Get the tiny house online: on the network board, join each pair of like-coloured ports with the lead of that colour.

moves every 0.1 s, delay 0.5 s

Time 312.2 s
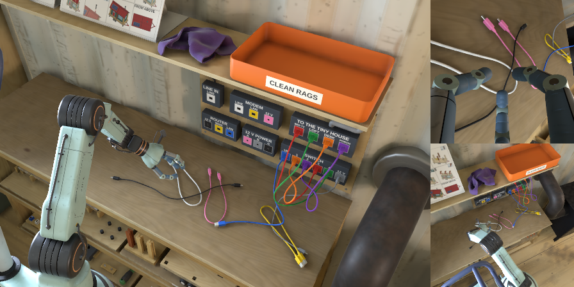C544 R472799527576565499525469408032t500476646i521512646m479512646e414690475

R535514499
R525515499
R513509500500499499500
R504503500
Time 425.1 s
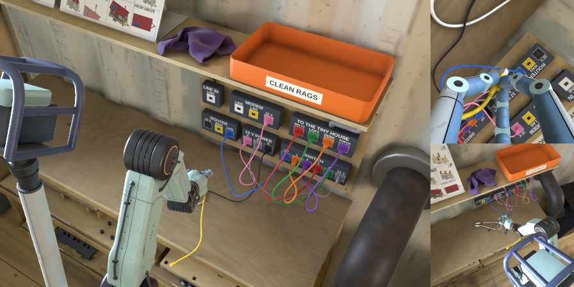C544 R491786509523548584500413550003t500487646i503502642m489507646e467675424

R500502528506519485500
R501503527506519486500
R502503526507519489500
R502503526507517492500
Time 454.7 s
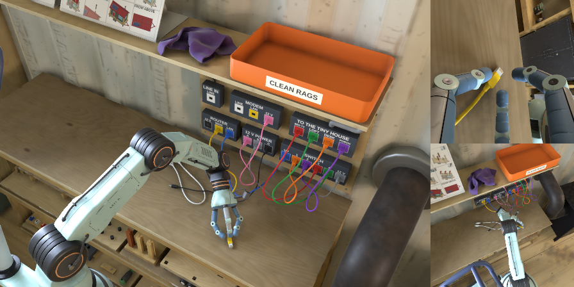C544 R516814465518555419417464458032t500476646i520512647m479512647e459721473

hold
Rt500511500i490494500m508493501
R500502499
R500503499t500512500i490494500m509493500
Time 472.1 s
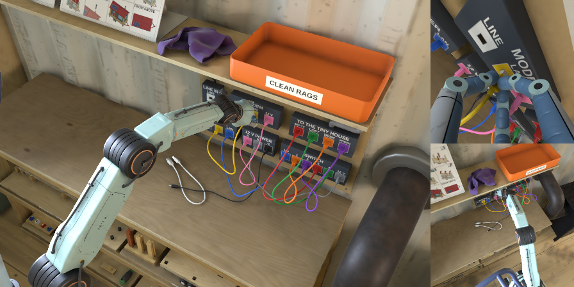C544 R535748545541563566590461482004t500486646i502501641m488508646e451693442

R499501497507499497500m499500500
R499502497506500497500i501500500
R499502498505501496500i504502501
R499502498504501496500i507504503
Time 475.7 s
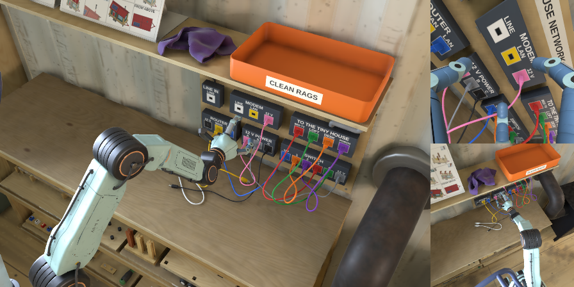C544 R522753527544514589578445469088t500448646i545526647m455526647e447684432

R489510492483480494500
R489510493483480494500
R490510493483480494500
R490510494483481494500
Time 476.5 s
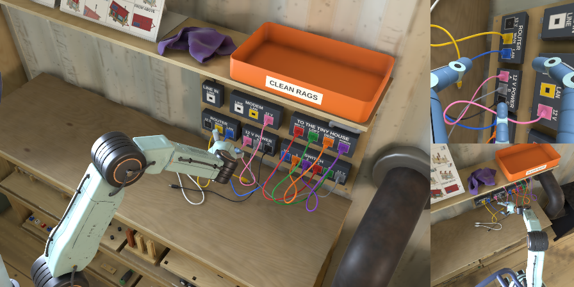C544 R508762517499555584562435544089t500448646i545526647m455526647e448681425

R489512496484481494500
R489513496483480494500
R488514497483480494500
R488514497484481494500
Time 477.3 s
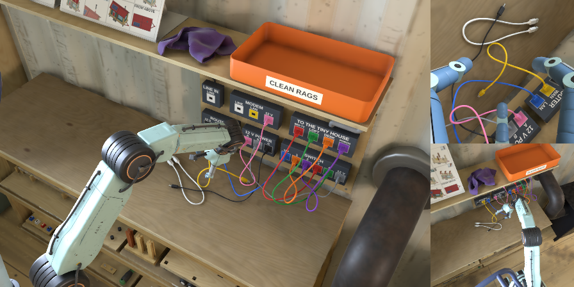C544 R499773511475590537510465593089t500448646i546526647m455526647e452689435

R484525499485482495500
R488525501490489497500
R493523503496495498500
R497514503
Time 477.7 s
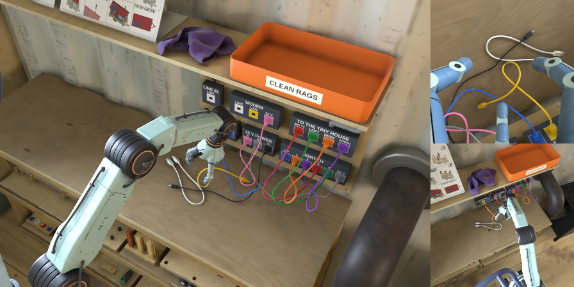C544 R493780509478597507480488597089t500448646i546526647m455526647e451694443

hold
hold
hold
R504499504501504499500t500512500i490494500m510494500
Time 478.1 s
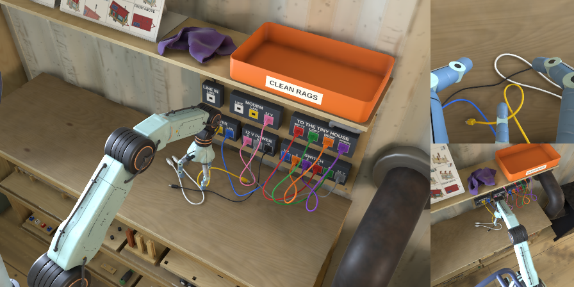C544 R487790508486597482458511590089t500448646i546526647m455526647e448702453

R508498509503509497500
R510497511504514496500t500512500i490494500m510494500
R511495512505516496500t500512500i489494500m511494500
R510495510505515497500t500512500i489494500m511494500
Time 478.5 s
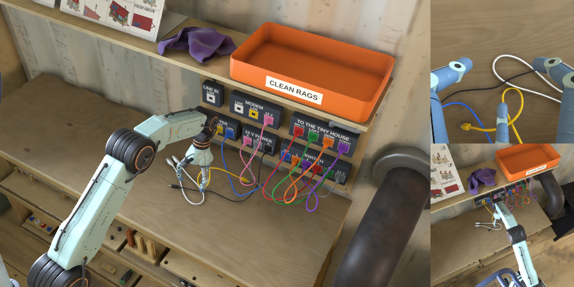C544 R487794508487597481456512589089t500448646i546526647m455526647e448703454

R508496509504513497500t500512500i489494500m511494500
R507497508504511497500t500511500i489494500m511494500
R507498507504511497500t500503500i496498499m504498499
R507498507504512497500t500507497i490495496m510494496
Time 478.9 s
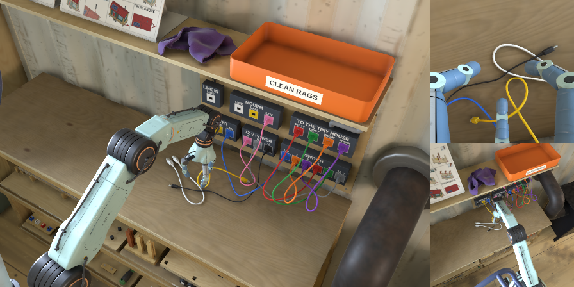C544 R490792512489599487471509595065t500460647i536520647m465520647e449704454

R507499508504511497500t500502500i497498499m503498499
R507499508504511497500t500506498i492495497m508495497
R507499508504511498500t500509497i489494495m510494495
R506500508503511498500t500500501i500500501m500500501
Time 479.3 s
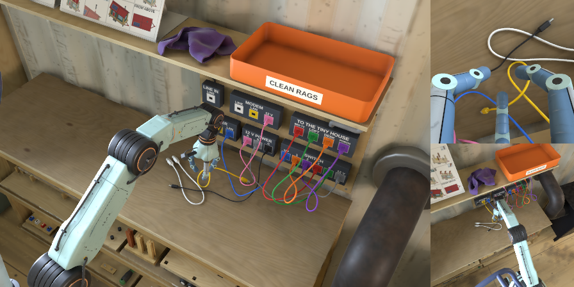C544 R494791517492600495490504599036t500475647i523513647m477513647e450703453

R506502508503511497500t500502500i498499500m503498500
R506502508503511497500t500495503i507504504m493504504
R506501507504511497500
R506502507504510497500
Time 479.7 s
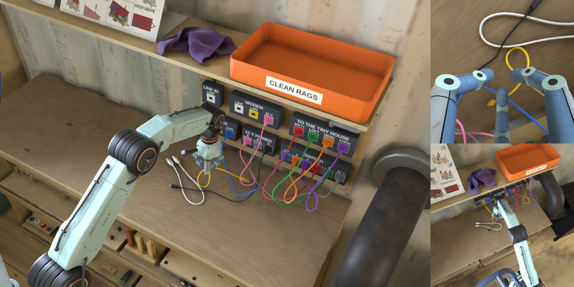C544 R497790520496600502508498600022t500480645i516509644m484509644e450703452

R506502507503509498500
R506502507503509498500t500499500
R506502507503510497500
R506503508504511497500
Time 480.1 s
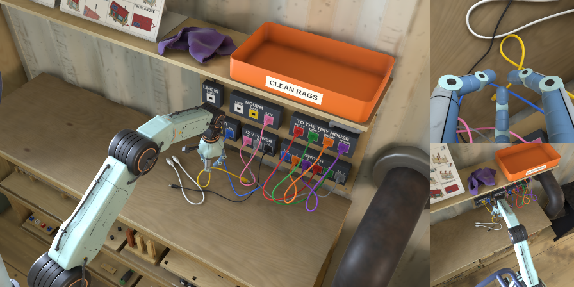C544 R500791524500600507524493597020t500481646i515509645m485509645e450703453

R506505508504511497500
R505510506502507498500
R503516504
R502519503
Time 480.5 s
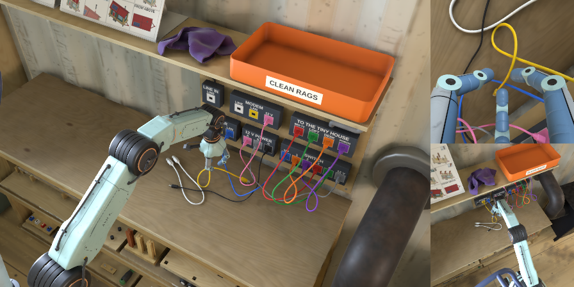C544 R503792527505599512538487591027t500478647i518511646m482511646e450704453

R502518502
R502516502
R501514502
R501510502
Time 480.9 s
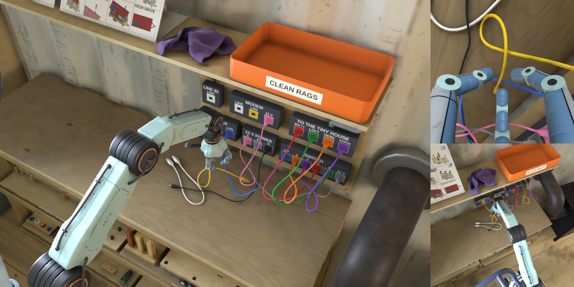C544 R505795530510598515549482585027t500478647i518511646m481511646e450705454

R501507501
hold
hold
hold
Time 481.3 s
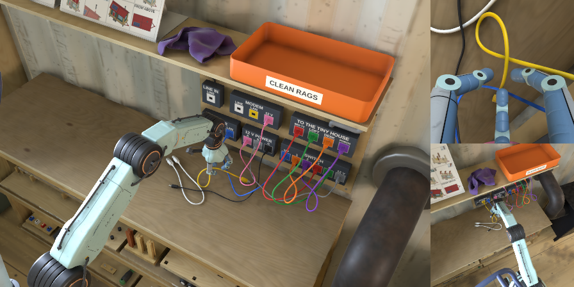C544 R506803531510598515549482586027t500478647i518511646m481511646e452710456

R502500503500492500500
R504499506500485500500t500504499i496497499m504498499
R503500507500482500500t500502500i499499500m501499500
R501501506500482500500t500504498i495497498m505497498
R501502503500485500500t500499501i501501501m499501501
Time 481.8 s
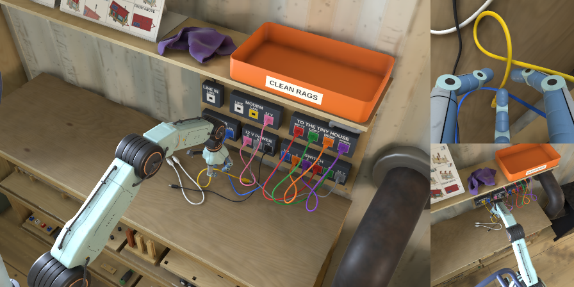C544 R506805532510598515548482586027t500478647i518511646m481511646e452712457

R501505501500488500500t500504499i495497498m505498498
R500509501500493500500t500508497i490494495m510495495
R500512500t500499500i502501501m499501501
R500512499
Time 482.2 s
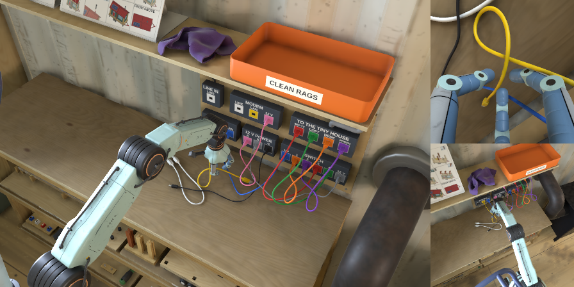C544 R507805534507598517532482593023t500480646i517510646m483509646e454714458

R500510499
Rt500498501m496503501
R500502500m497502501
hold
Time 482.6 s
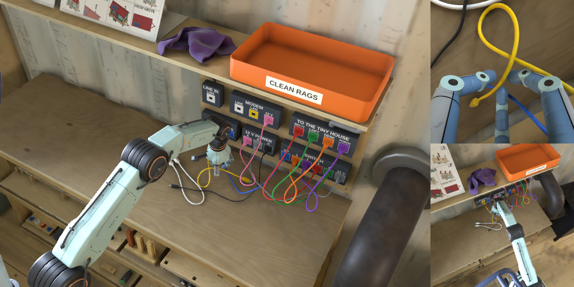C544 R507807535504598517515482597014t500484645i512507644m487507644e455717459

hold
Rt500504500i496498500m504498500
Rm505497500
Rt500504500i496497500
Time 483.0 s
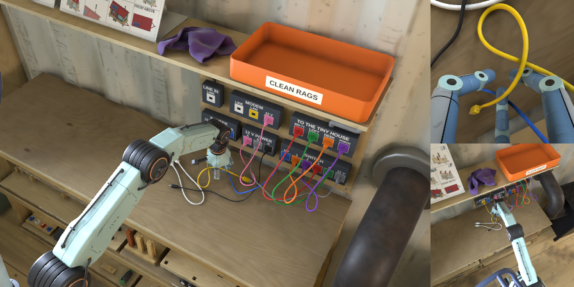C544 R507811534504598517515482597023t500480646i517510646m484510646e456719459

Rt500504500i496497500m505497500
Rt500504500i496497500m505497500
Rt500504500i496497500m505497500
Rt500504500i495497500m505497499
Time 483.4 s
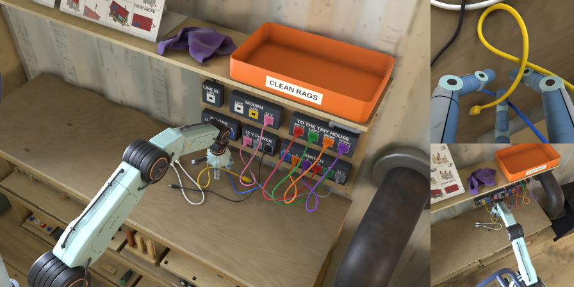C544 R507811534504598517515482597023t500481646i517510647m482510647e456719459

Rt500504500i495497500m505497499
Rt500504501i495497500m505497500
Rt500504500i495497500
Rt500505500i494497499m505497500
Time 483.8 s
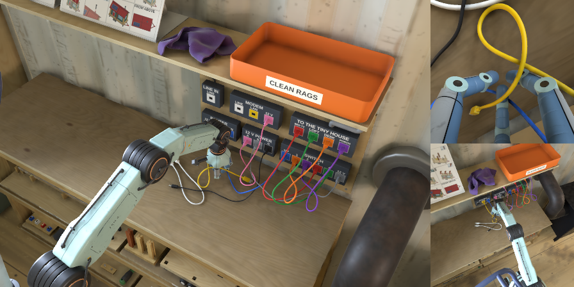C544 R507811534504598517515482597011t500487646i512507647m488507647e456719459

Rt500507499i493496499m507496499
Rt500507499
Rt500505498i493496497m506496497
Rt500510495i488493493m512493493
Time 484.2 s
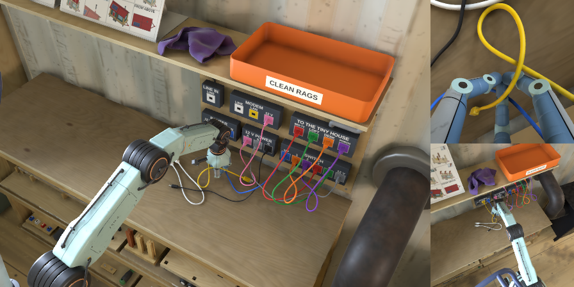C544 R507811534504598517515482597001t500491647i507504647m493504647e456719459

Rt500513493i483491490m516490490
Rt500514493i482490489m518490489
Rt500514493
hold
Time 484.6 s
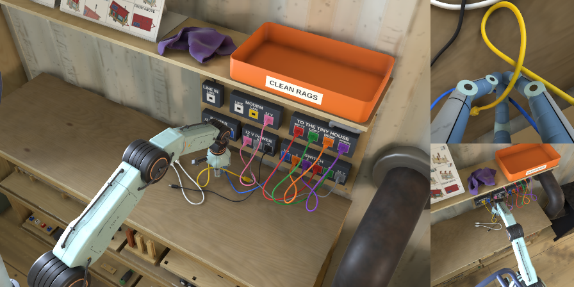C544 R507811534504598517515482597000t500493649i507504650m494504650e456719459

Ri482490489
R500499500
R501497500
R501493500
R500489499
R498486497
R496483495
R494478493
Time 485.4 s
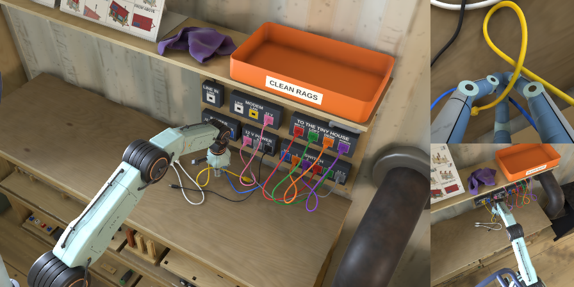C544 R507811534504598517515482597000t500494648i506503650m494503649e456719459

R491472491500499500500
R487468488499492500500
R483465485499480500500
R477470484500470500500
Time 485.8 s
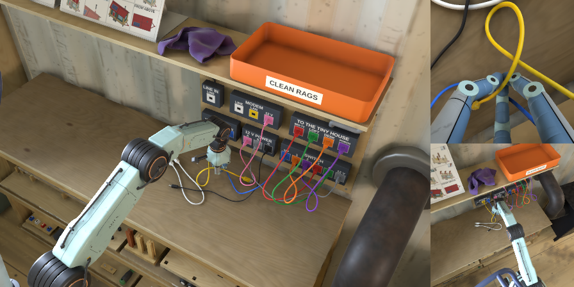C544 R507807534504598517515482597000t500494648i506503650m494503649e455716458

R468480485500463500500
R461491489499458500500
R458496497499455501500
R457498503499453501500
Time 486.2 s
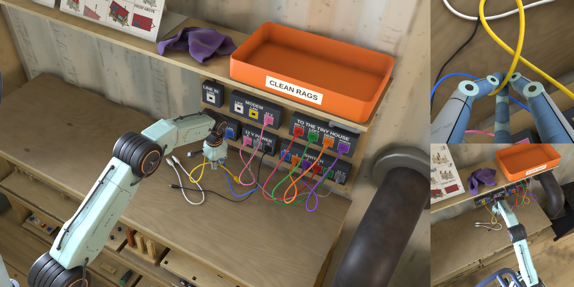C544 R503795530504598517510482598000t500494648i506503650m494504649e451705454

R455499506499452500500
R455501507500452500500
R456503510500453501500
R458508512499455501500
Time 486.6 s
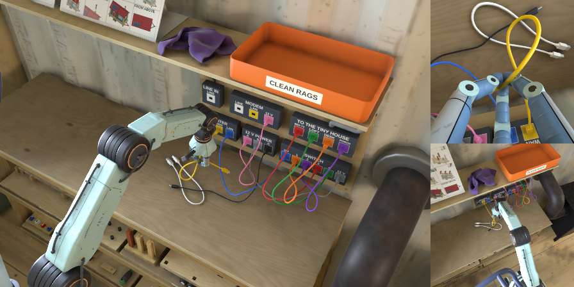C544 R490786523496598517458483589000t500494648i506504650m495503649e445694448

R459512513499459501500
R461518510500465500500
R465525502501474500500
R473532494500483500500
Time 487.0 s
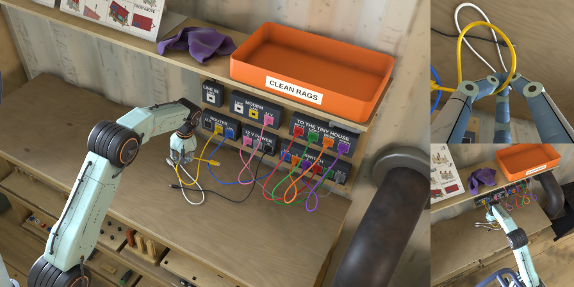C544 R470785525487599509410484540000t500494648i506503650m494504649e438692450

R484537488500492500500
R493539485
R501536484
R505530484
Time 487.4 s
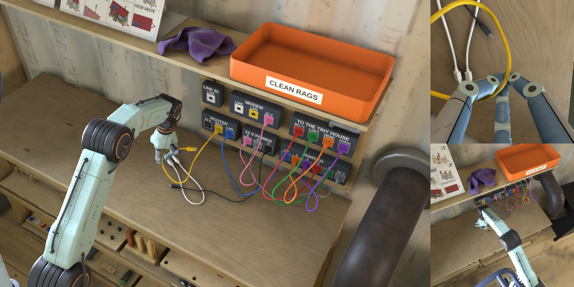C544 R452791530484599498403484480000t500494648i506504650m494504650e432696457

R508523485
R507515488
R504508493
R502504497
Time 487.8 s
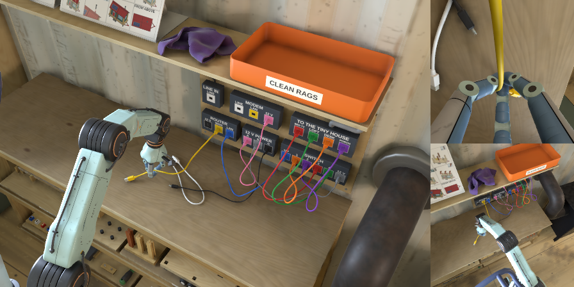C544 R444806526485599495408484465000t500494648i506504650m495504649e430698459

R501502499
hold
hold
hold
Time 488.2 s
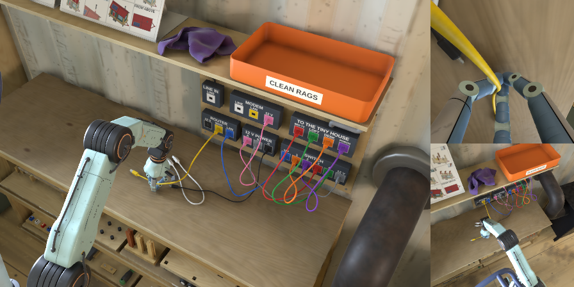C544 R447817520485599496408484465000t500494648i506504650m495504650e433700460

hold
hold
hold
R501502501t500512494i484490489m516490490
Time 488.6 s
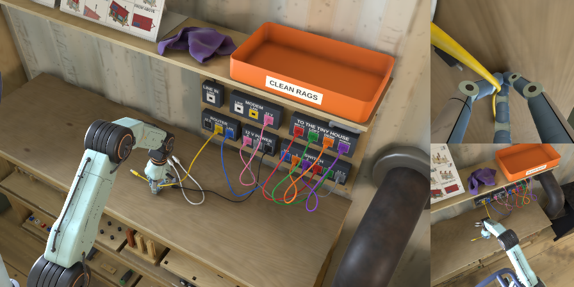C544 R447818519485599496408484465000t500494648i506504650m495504650e433700460

R502504502t500502496i494496493m506496493
R502505502t500487499i509505497m491505497
Rt500481499i517509497m483509497
R501503501t500478500i519510498m482509499
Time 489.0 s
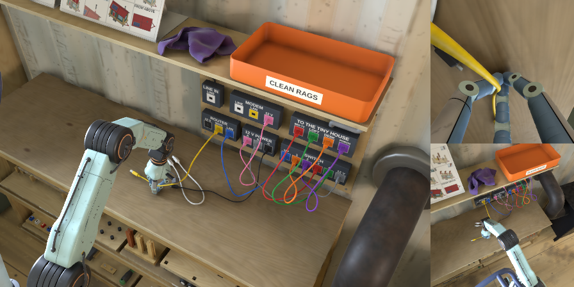C544 R447818519485599496407484465000t500494648i506504650m495504650e433700460

R501502501t500478502i513507500m487507501
R501502502t500481502m494503500
R502501502t500483503i501501501m498501500
R502499502t500485504
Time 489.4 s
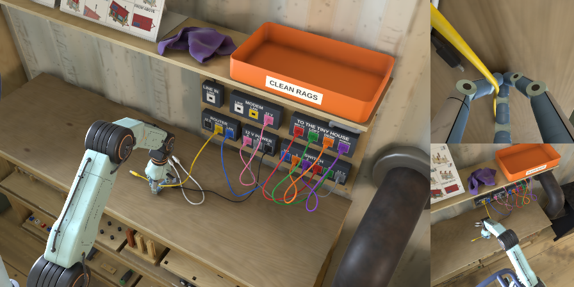C544 R448819519485599495407484465000t500493646i507505648m493505647e434701460

R502495502t500487504
R501489502
R500483501t500498502
R499477499t500508500
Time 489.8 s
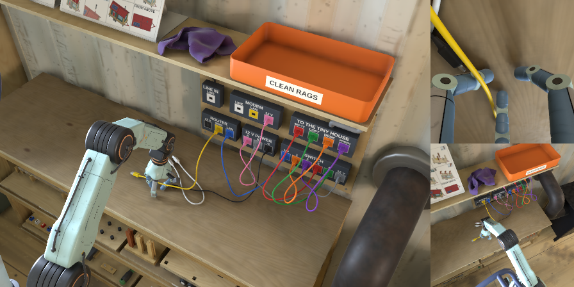C544 R448819520485599496407485465035t500477643i524514646m477513647e434701461

R499477498t500510499
R499485499t500509499
hold
R500500500
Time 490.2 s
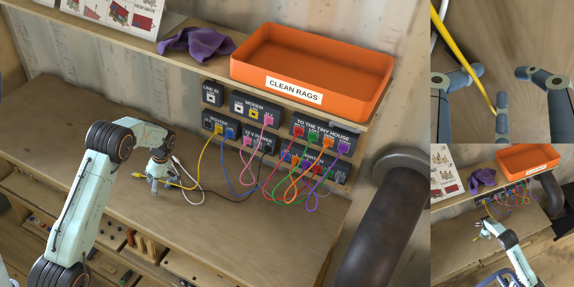C544 R448816520485599496407484465046t500462647i524514647m476514646e433701460

hold
hold
hold
hold
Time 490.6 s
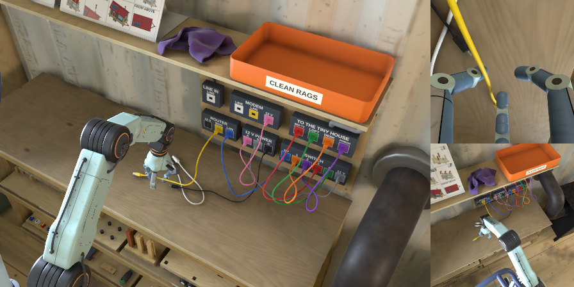C544 R448807520485599496407485466040t500471647i524514647m476514646e432696457

R502506502503500498500t500493500i506503500m494503500
R504511505507500496500t500488500i510505500m490506500
R503513505509500494500
R503513505509500494500
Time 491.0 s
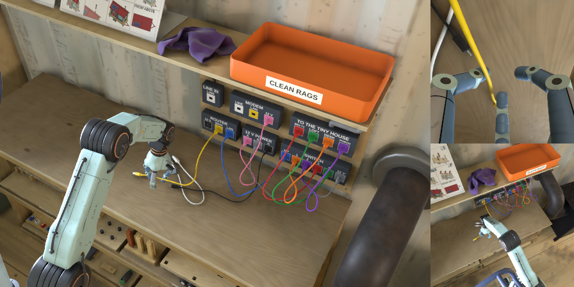C544 R448807520485599496407484465038t500473647i524514647m476514646e432696457

R503511506510500494500
R504507507510500494500i501501500
R504501506509500494500
R503495505508500495500
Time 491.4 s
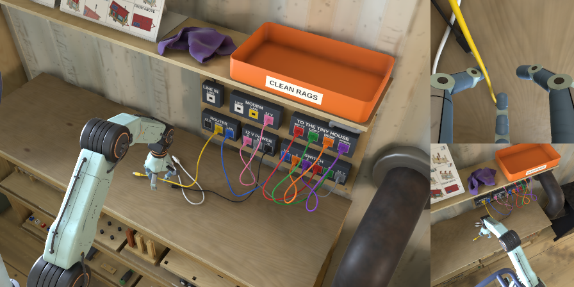C544 R449810521488599500407489465049t500467647i528516647m472516647e432696456

R502488503506500497500
R501482502503500498500
R500480500501500499500
R499480499
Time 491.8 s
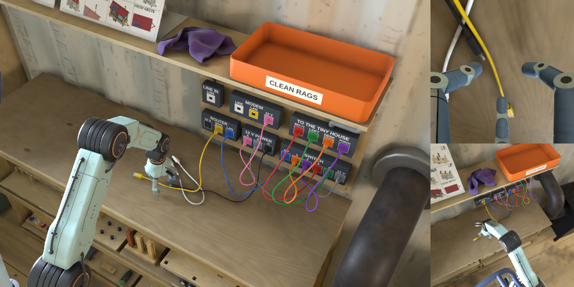C544 R451814524497599515407502464061t500461647i533519647m467519647e431694455

R499487498
hold
hold
hold
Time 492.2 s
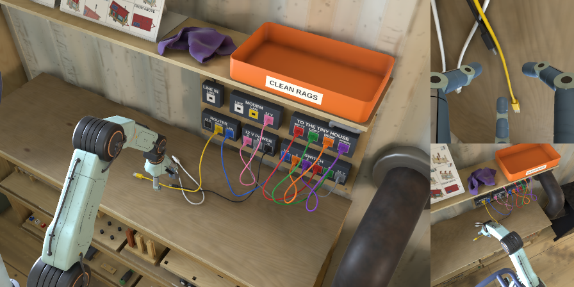C544 R452810526502597523407510464062t500461647i533519647m466519647e429690452

R500493501498504503500t500507500i494497500m505497500
R501487502496509506500t500513500i489494500m510494500
R501487502494514510500t500513500i489494500m510494500
R500490501492518513500t500506500i490494500m510494500
